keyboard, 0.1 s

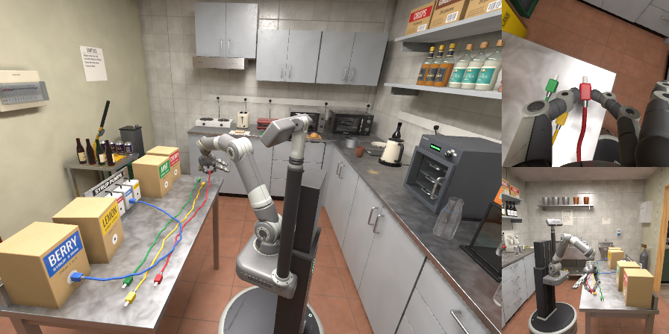R -261 650 1504, -1 85 53, 98 -11 19, 14, tips 0 -20 174, 30 122 160, 0 18 177, -30 126 155. Base. Camera 736, 2 37 93, 100 -4 0

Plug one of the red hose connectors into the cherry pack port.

> a12 r1 s1 k1 q6 x14
